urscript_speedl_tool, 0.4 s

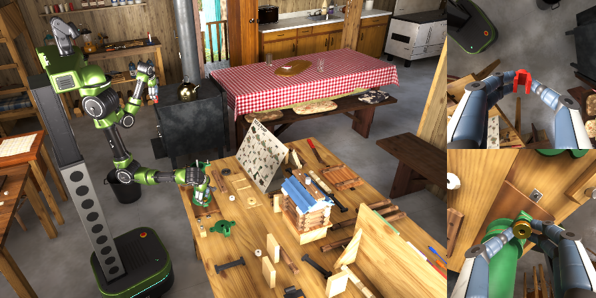R -176 1104 1258, -5 99 10, -52 6 -85, 20, tips 0 -19 146, 12 22 146, -12 15 146. L -524 819 2004, -1 100 1, 17 -1 99, 18, tips 0 18 144, 12 -17 145, -12 -17 145. Base. Camera 1190, -4 54 84, 100 7 0

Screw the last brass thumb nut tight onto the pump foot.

speedl(in_tool([-0.007, 0.044, 0.000, -0.06, -0.04, 0.01]), a=5) # right
rq_move(201) # right
set_thumb([0.000, -0.014, 0.001]) # right
set_index([0.000, 0.007, 0.001]) # right
set_middle([0.000, 0.009, 0.002]) # right
speedl(in_tool([-0.001, 0.001, 0.000, 0.00, 0.00, 0.00]), a=5) # left
rq_move(247) # left
set_thumb([0.000, 0.000, 0.000]) # left
set_index([0.000, 0.000, 0.000]) # left
set_middle([0.000, 0.000, 0.000]) # left
set_base([0.000, 0.000, 0.000])
